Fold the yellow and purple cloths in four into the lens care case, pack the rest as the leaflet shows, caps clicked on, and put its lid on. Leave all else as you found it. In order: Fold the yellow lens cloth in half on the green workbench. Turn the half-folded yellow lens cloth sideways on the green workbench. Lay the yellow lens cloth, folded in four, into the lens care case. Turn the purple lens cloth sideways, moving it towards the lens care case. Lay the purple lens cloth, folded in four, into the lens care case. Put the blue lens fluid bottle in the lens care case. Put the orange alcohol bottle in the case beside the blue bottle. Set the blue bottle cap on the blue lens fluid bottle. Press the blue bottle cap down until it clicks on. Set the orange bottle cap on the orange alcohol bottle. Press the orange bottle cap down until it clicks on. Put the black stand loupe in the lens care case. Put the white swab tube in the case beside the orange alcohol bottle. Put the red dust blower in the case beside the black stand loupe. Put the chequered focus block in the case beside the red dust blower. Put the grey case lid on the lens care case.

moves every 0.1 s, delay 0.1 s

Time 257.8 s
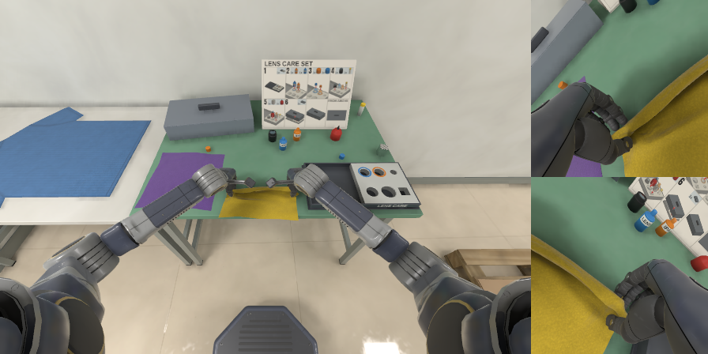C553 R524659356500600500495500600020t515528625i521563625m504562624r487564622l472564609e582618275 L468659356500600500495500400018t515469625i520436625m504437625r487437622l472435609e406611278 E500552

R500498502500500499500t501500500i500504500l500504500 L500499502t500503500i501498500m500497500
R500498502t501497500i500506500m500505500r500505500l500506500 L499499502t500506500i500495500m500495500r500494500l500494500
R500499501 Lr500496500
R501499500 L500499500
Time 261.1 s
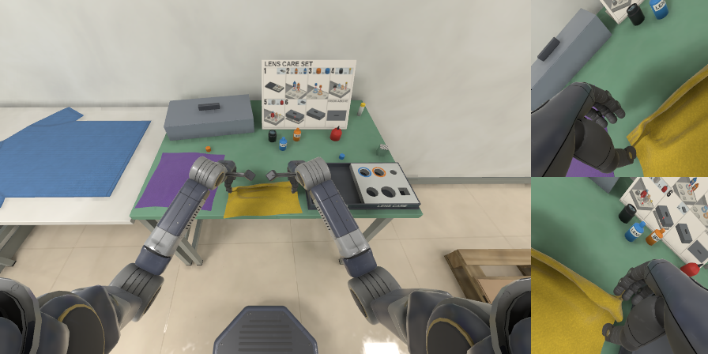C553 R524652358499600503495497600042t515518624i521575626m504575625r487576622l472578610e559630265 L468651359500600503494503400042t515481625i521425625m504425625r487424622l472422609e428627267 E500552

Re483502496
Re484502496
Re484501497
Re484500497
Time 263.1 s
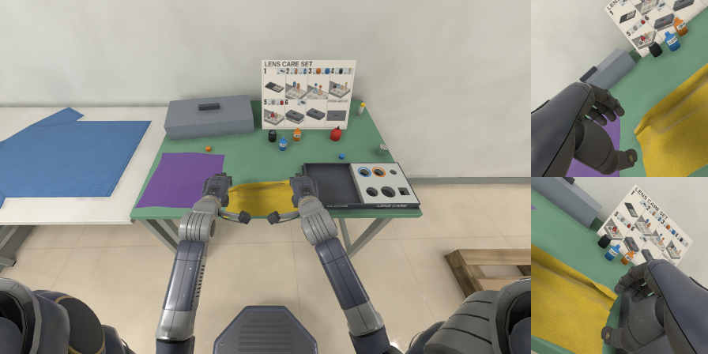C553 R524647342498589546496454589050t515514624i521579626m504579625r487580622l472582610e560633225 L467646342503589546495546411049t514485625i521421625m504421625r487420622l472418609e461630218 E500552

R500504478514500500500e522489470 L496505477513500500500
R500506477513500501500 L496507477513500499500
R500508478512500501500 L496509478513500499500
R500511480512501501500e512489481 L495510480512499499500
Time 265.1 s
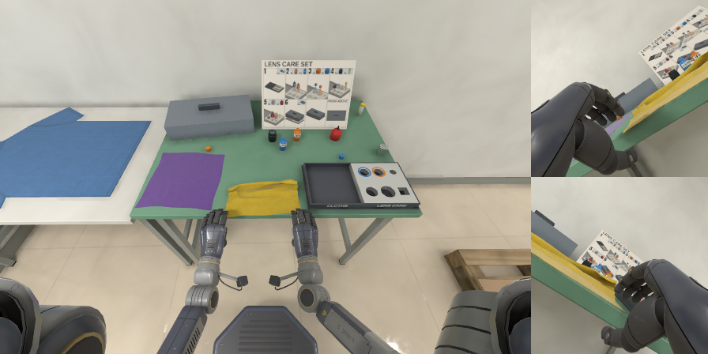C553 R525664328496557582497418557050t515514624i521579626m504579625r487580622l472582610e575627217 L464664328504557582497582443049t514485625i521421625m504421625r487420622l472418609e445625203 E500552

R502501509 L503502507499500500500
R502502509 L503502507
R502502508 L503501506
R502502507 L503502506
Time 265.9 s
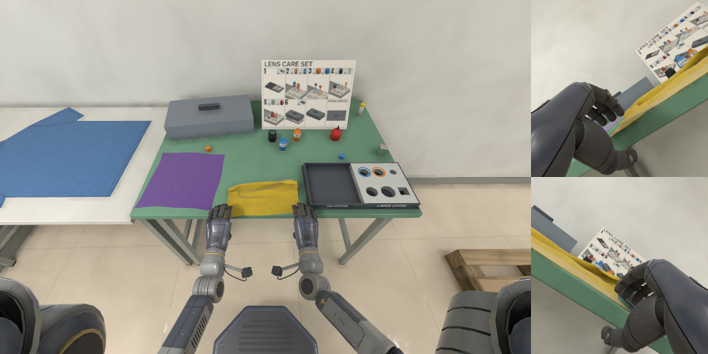C553 R526667335496557582498418557050t515514624i521579626m504579625r487580622l472582610e572629220 L467667334504557582497582443049t514485625i521421625m504421625r487420622l472418609e446628209 E500552

R500506501 L501503503
R500505501 L501502502
hold
hold
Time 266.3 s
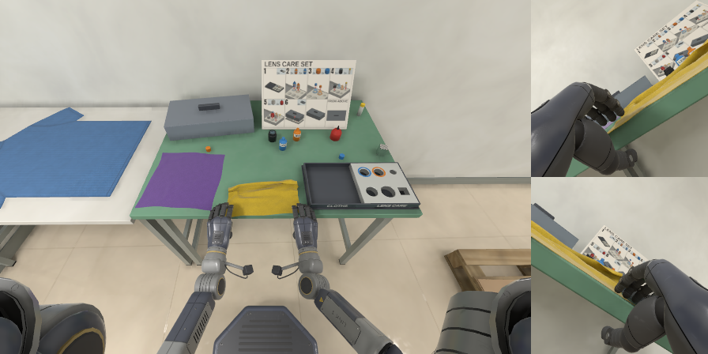C553 R527669335496557582497418557051t515514624i521580626m504580625r487580622l472582610e571630221 L467668335504557582497582443049t514485625i521421625m504421625r487420622l472418609e446629210 E500552

L500500499
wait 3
R500501499t500501500i500498500m500498500r500499500l500499500 L500499500t501500500i500501500m500501500r500501500l500501500
R500501498500500499500t500503500i500496500m500496500r500497500l500497500 L500500501500501499500t501498500i500502500m500503500r500502500l500502500
Rt500506500i500497500m500499500r500495500l500495500 L500499500t501494499m500501500
R500500498t500503500i500496500m500497500r500497500l500498500 Lt500496500i500503500m500503500r500503500l500503500
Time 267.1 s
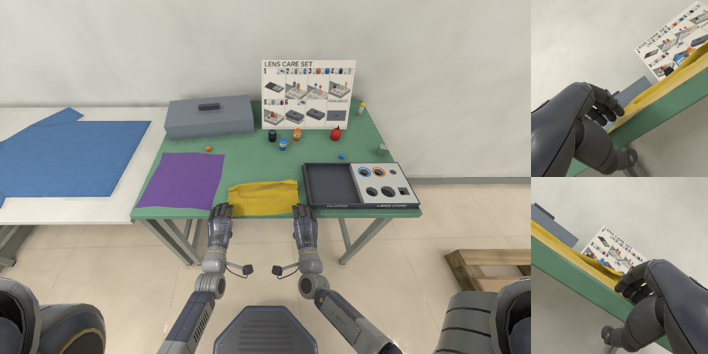C553 R527669335496557582497418557050t515515624i521580626m504580625r487579622l472581610e571630221 L467668335505557582497582443048t515485625i521422625m504422625r487421622l472419609e446629211 E500552

R500500498t500502500i500498500m500498500r500496500l500497500 L499498498t500497500i500502500m500501500
R500499498t500506499i500495499m500496499l500497500 L499498498t500493499i500504499m500503499r500504500l500504500
R499499498t500502500i500495500m500495500r500498500l500498500 L500498498t500499500i500501500m500501500
R499499498t500503500i500495500m500495500r500498500l500498500 L500498498t500496499i500503500m500502500r500504500l500503500
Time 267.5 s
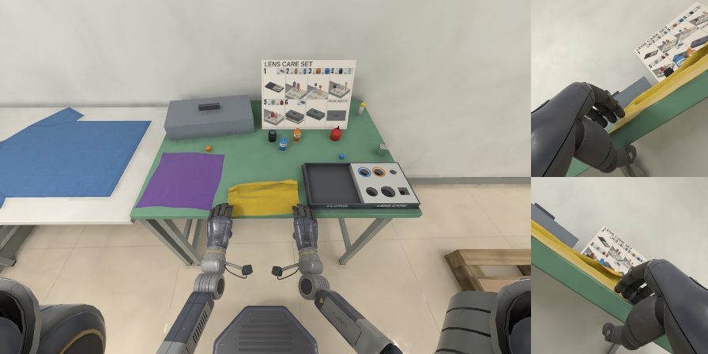C553 R527669335496557582497418557042t515521624i521578625m504578625r487574622l472576610e572629221 L467668335505558582497582443038t515478624i521426625m504425625r487425622l472423609e446628210 E500552

R500498498i500495500m500495500 L500497498t500495499i500503500m500502500
Rt500502500i500494500m500494500r500497500l500497500 Lt500493499i500504500r500503500l500503500
R499499498t500502500i500494500m500494500 L500498499t500493499i500504499m500503499
R499499498t500503499i500497499m500498499r500496500l500496500 L500498499t500504501i500504500m500504500r500503500l501504500
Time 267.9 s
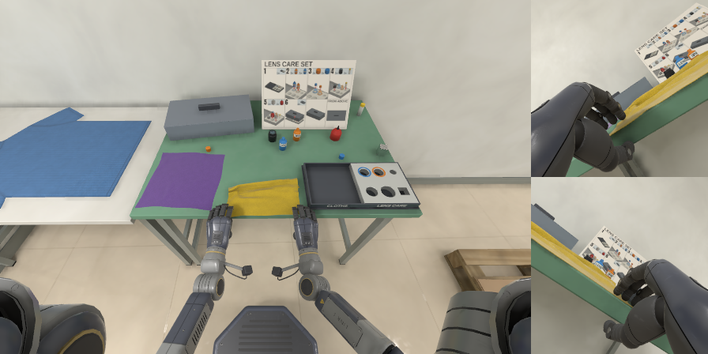C553 R527668334496557582497418557037t515522624i521575626m504575626r487572622l472574610e572629220 L467667334505558582497582443032t515474623i521428625m504426625r487428622l472426609e446628210 E500552

R500499498t500502500i500495499m500496499 L500498498
R500499498i500496499m500498499r500496500l500496500 L500498498i500502501m500503501r500503500l500503500
Rt500505499i500494499m500497499 L500498498i500502501m500504501l500502500
R500498499t500503500i500496500m500495500r500497500l500497500 Lt500496500i501500500m500499500r500503500l500503500
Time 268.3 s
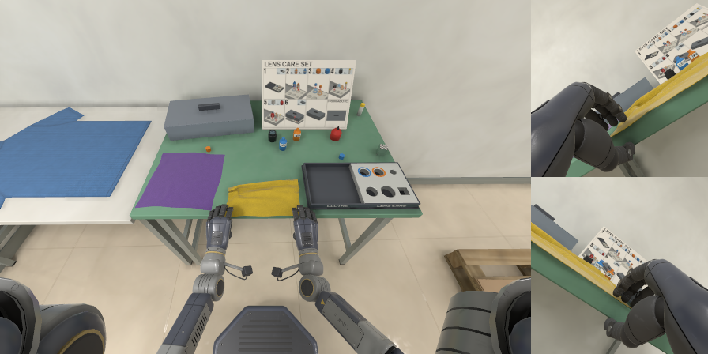C553 R526668334496557582497418557032t515525624i521571625m504572625r487568622l472569610e573629220 L467666334505557582497582443031t515477624i521432625m504431625r487432622l472430609e446628209 E500552

R500498498t500503500i500496500r500499500 L500500498t500497500i500503500m500503500
R500498498i500496501m500496501l500497500 L500501498t500495500i500504500m500505500r500504500l500504500
R500498498t500502501i500495500m500495500 L500501498t500496500m500505500
Rt500503501i500494500m500494500l501497500 Lt500496500i500504500m500505500r500504500l500503500
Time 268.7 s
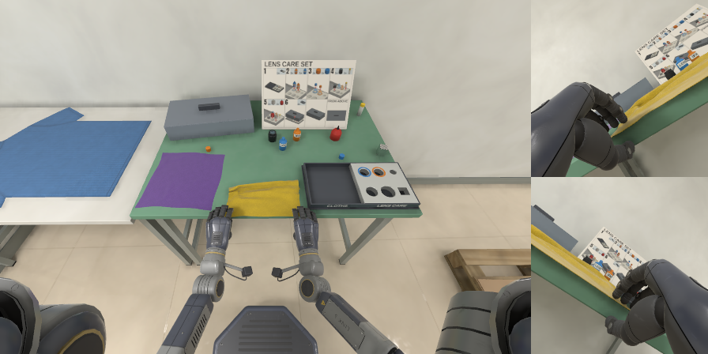C553 R527667333496557582497418557025t515528624i521568626m504568626r487566622l472566610e573629219 L467666333505558582497582443023t515474624i521436626m504435625r487435622l472434609e446628208 E500552

R499499498t500504500i500494499m500494499 L500500498t500496500r500502500l500502500
R499499498t500504499m500497499r500498499l500495500 Lt499496500i500504500m500504500r500503500l500503500
R500499498i500495499m500495499r500496500l500498500 L500500498t499496500
R500499498t500503499i500497499m500498499r500492500l500496500 L500499498t500496500i500505499m500505499r500503500l500503500
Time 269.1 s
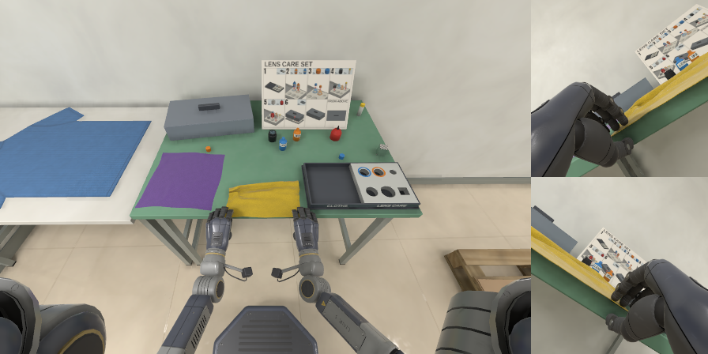C553 R526666333496557582497418557017t516532624i521564626m504565626r487566622l473563610e573628219 L467666333505557582497582443017t515469624i521438626m504437626r487438622l472436609e446628208 E500552

R500499498t500507498i500495499m500497499 L500499498t500496500i500504499
R500499499t499502501i500495500m500494500r500494500l500497500 L500499499t500497499i500505499m500502499r500506500l500506500
R500498499m500495500 L500499499t500498500m500504500r500503500l500503500
R500498498t499500501i500495500m500495500r500494500l500495500 L500499498t500498499i500502499m500501499r500505500l500505500
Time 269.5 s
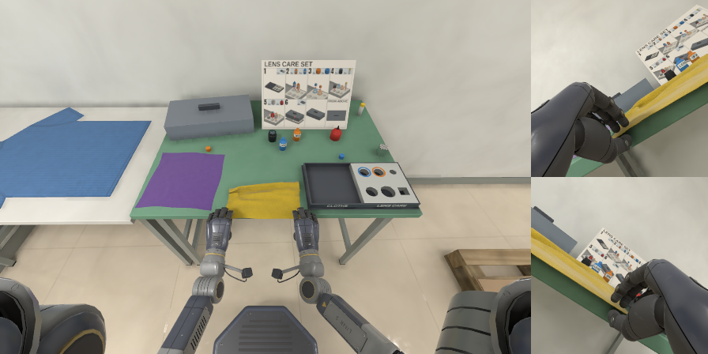C553 R526666332496557582497418557009t516537623i521561625m504562625r487558622l472559610e574628219 L467665333505557582497582443009t515465624i521441626m504441625r487442622l472440609e446627208 E500552

R499499498t500504500i500494499m500494499r500494500l500494500 L500498498t501494498i500504498m500502499
R499499499t500505500i500493500m500494500r500494500l500494500 Lt500497501i500505500m500506500r500505500l500506500
Rt500504500m500494499r501499499l500494499 Lt500499501i500503500m500504500r500506500l500506500
R500501499t500504500i500493499m500493499 Lt499499501i500504500m500504500r500506500l501506500
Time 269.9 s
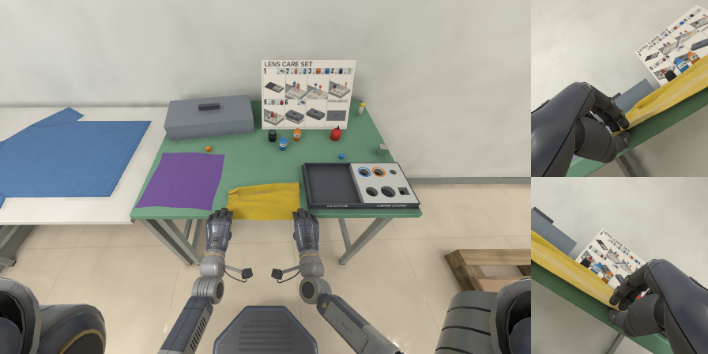C553 R526665332496557582497418557002t515540624i521556626m504557626r487552622l472553610e574628218 L467665332505557582497582443003t515462624i521444625m504444625r487448622l472447610e446627207 E500552

Rt500505500i500495499m500493499 Lt500495500i500506500m500506500
Rt500506500i499496499m500498499 Li500505500r501501499
Lt500494500i500507499m500506500
Rt500505498i499493498m500494498 Lt500492499i499507498m500501499
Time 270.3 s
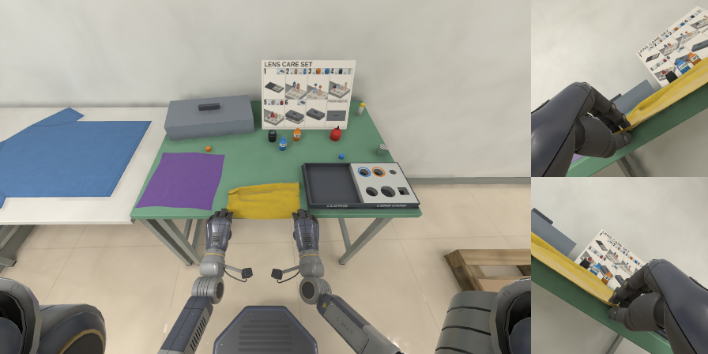C552 R526664332496557582497418557000t515542625i522555627m504555627r488553621l472550609e574628219 L467664332505557582497582443000t515462625i522446627m504447627r487451622l473451610e446627207 E500552

Rt501510496i499488496m501490497 L499503500t500491497i499507498m500504498r500501500
Rt502517494i499485495m501489497r500499500 Lt500485495i499510497m500506497
Ri499486495m501490496 Lt501480492i499514495m501508496r500502499
Rt502517494
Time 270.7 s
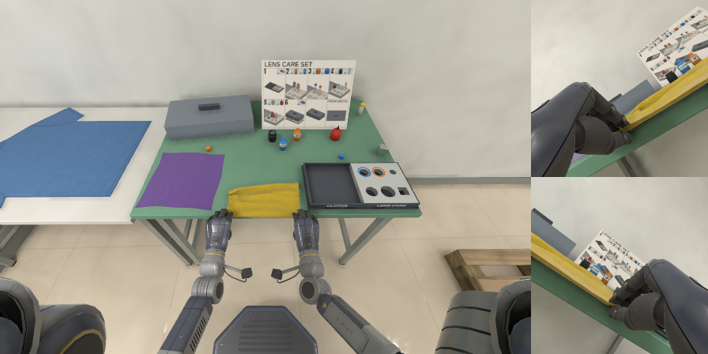C552 R526664332496557582497418557000t515543625i521554627m504555627r488553621l472550609e574628219 L467664332505557582497582443000t515461626i522447626m504447627r488452622l473451610e446627207 E500552

Lt500484494i498512496m501506497
Rr500499500 Lt499489497i498509497m500504499r500499500
Le510499499
Li498509497e515499498
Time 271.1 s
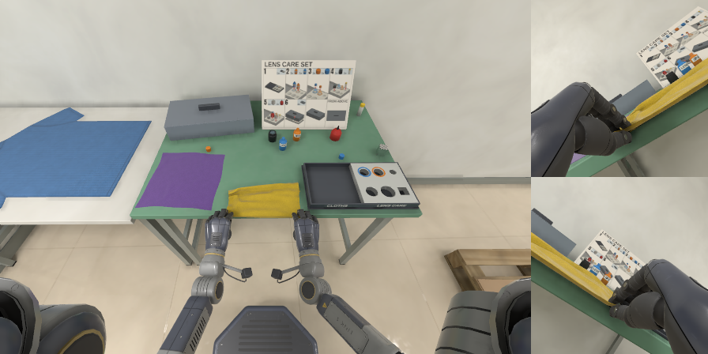C552 R526664332496557582497418557000t515544625i522554627m504555627r488551621l472550609e574628219 L467664332505557582497582443000t516461626i522447626m504449626r488453621l473451610e446627207 E500552

Lt500489496m500504498e514499498
R501501500r500499500 L500502500t500489496r500499500
R501498500499500501500 L500499499499500501500
R500493501498500501500 L500495500498499501500t501487496i499510497
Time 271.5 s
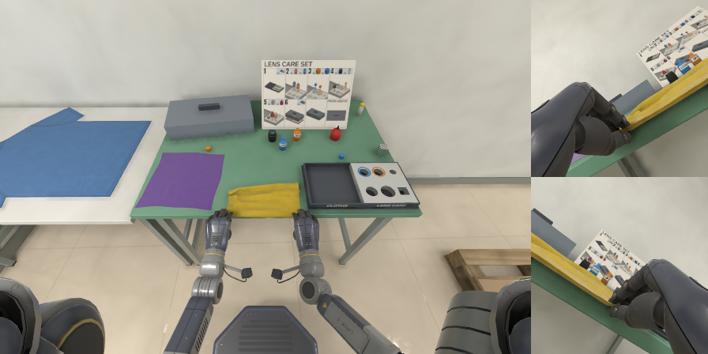C553 R526664332496557582497418557000t514544625i522554627m504554627r488550621l472550609e574628218 L467663332505557582497582443000t515461625i522447626m504449626r488451621l473451610e451626206 E500552

R500488501497500500500 L499490501497499500500t501486495i499511496m500504498
R501484502496500500500r500499500 L499485502496500500500t501485495
R501482504495500500500 L499482503495500500500t501484495i498511496m501504498
R500482505495500500500 L499481505495500500500t501484494i498512496m501505498
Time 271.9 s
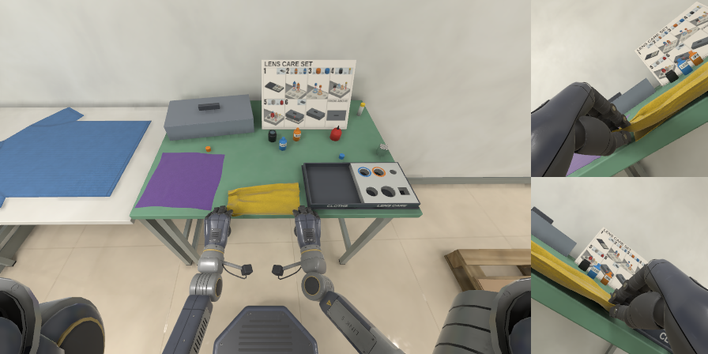C553 R526659332496562579497421562000t514544625i522553627m504553627r488550621l472550609e574627216 L467659333504562579497579439000t515460625i522447626m503450626r488451621l473451610e452625204 E500552

R500482506495500499500 L500482506495500501500t501483493i498513495
R500482507496500499500r500499499 L500482506496500501500t501482493
R500482506496500500500 L499482505496500500500
R501483506496501500500 L499483505496500500500
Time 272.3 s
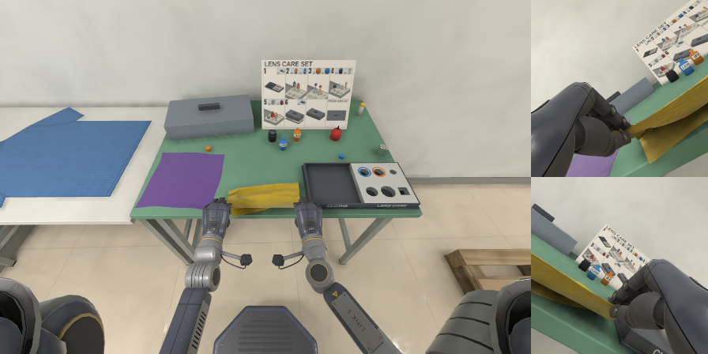C553 R526651335496567574497426567000t514544625i522553627m504553627r488549621l472550609e570627213 L467651335504567574496574433000t515461625i522449626m504451626r488451621l473451610e455625204 E500552

R500483506496501500500r500501500 L500483506496500500500
R501483506496500499500 L500483506496500500500
R501483506496500499500 L499483506496500501500
R500483507496500500500 L499483507497500501500
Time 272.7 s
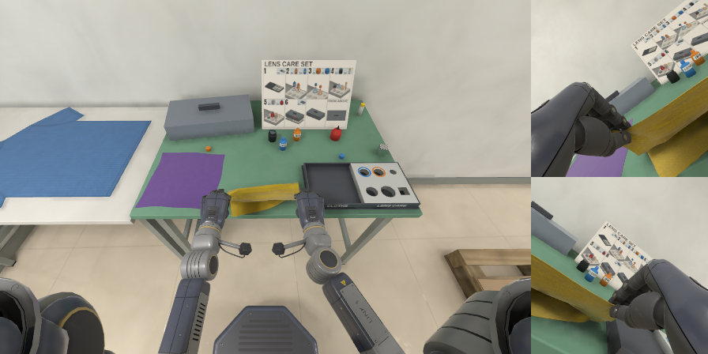C553 R527644338497572570497430572000t514544625i522553627m504553627r488549620l472550609e566629214 L467644338504572569496569428000t515461625i522449626m504451626r488451621l473451610e459625206 E500552

R500483507496500500500 L500483507497500500500e503504511
R500483506496500499500 L500483507496500500500e502505513
R500483506496500499500 L500483507496500500500
R500484507496500500500 L499483507496500500500
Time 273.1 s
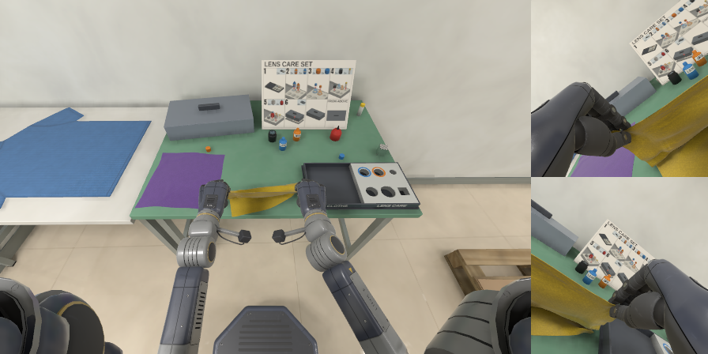C553 R526636341497576565497435576000t514544625i522553627m504553627r488549621l472550609e565631219 L467637341503576565496565424000t515461625i522449626m504451626r488451621l473451610e461627211 E500552

R501484507497500500500 L499483507496500500500
R500483506497500499500 L500483506496500500500
R500483506496500499500 L500483506497500500500
R500483506496500500500 L499483506497500500500
